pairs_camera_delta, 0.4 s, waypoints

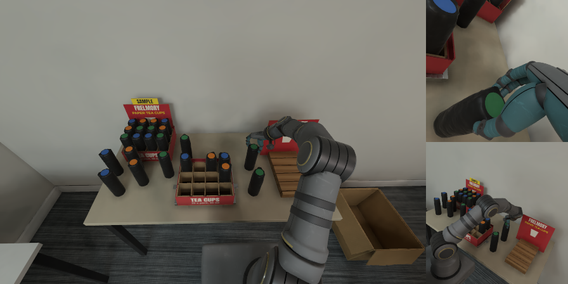R 199 26 841, 0 70 71, -72 -49 49, 48, tips 13 8 105, 18 69 105, 3 70 106. Base. Camera 1541, 0 -70 -71

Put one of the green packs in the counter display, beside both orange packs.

position x=-1 y=+10 z=+10 rotation rx=+0.2 ry=+0.0 rz=+0.1 grip=-10 thumb thumb_x=+0 thumb_y=+5 thumb_z=+0 index index_x=+0 index_y=-7 index_z=+0 middle middle_x=+0 middle_y=-7 middle_z=+0 | base forward=+0 left=+0 turn_left=+0.0
